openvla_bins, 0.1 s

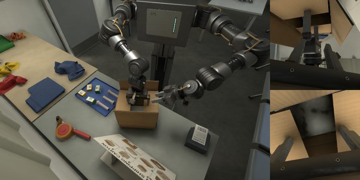R 21 81 878, 5 63 78, -99 -6 11, 110. L 112 43 762, -71 21 68, -48 57 -67, 45. Base. Camera 941, -4 -63 -78

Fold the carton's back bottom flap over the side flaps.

128 128 128 128 128 128 255 121 139 119 148 126 111 104 128 128 128
